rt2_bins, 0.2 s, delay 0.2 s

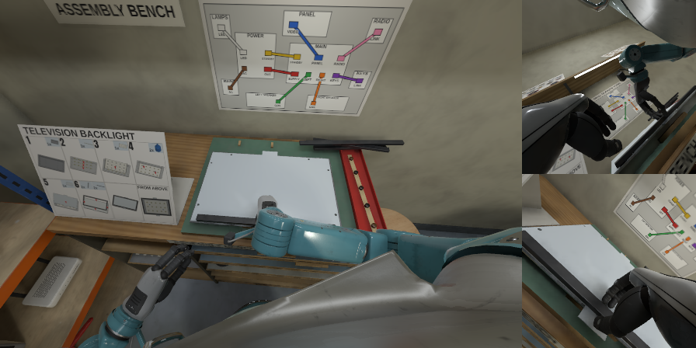R 343 -120 74, 2 0 -100, 92 -40 2, 26, tips 16 25 125, 21 67 125, 5 67 125. L 302 97 112, 56 -66 -50, -33 38 -87, 18, tips 15 -31 124, 21 -64 125, 4 -63 125. Base. Head -20 52. Camera 115 -26 613, 58 -21 -79, -34 -94 0

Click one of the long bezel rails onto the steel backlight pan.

0 128 128 128 128 128 128 186 128 128 128 128 129 128 128 128 128 128 128 128 128 128 128 209 128 128 128 128 128 128 128 128 128 128 128 128 128 128
